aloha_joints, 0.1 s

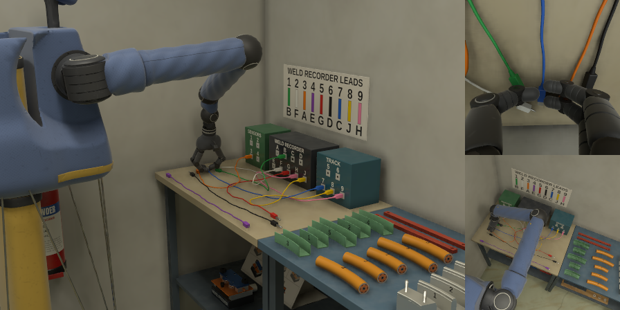R joints 97 4 -119 92 -49 3 11, 733 199 11, 5 21 -98, -98 21 -1, 6, tips 0 -17 158, 15 11 159, -15 13 160. Torso joints 769. Base. Camera -502 -1916 739, 52 81 -26, 84 -55 -2
[1.689, 0.075, -2.077, 1.611, -0.859, 0.046, 0.185, 0.04, 0.000, -0.017, 0.158, 0.015, 0.011, 0.159, -0.015, 0.013, 0.160, 0.769, 0.000, 0.000, 0.000]

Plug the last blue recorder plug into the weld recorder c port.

[1.708, 0.066, -2.075, 1.585, -0.861, 0.087, 0.179, 0.01, 0.000, -0.015, 0.157, 0.015, 0.009, 0.158, -0.015, 0.009, 0.159, 0.769, 0.000, 0.000, 0.000]
